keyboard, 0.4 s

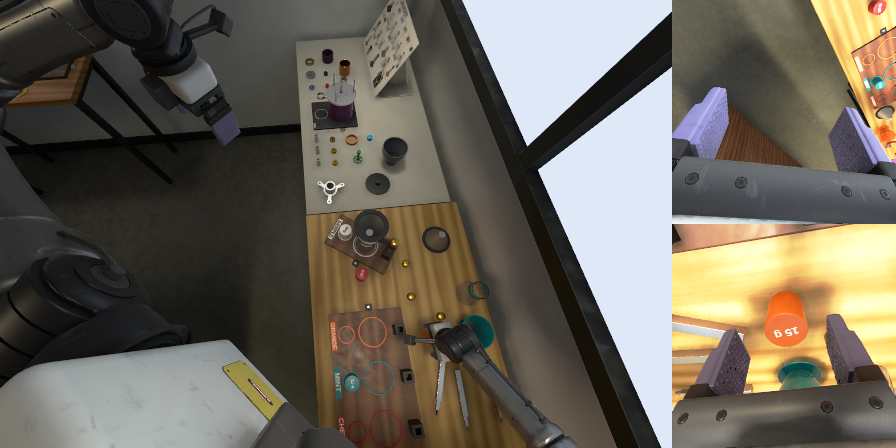R 303 878 -42, 0 100 0, -15 0 99, 72. L -216 341 325, 0 100 0, 77 0 -64, 94. Base. Head 40 69. Camera 963, 0 93 36, 100 0 0

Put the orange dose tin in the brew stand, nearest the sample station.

R> d8 f16 w2 x12
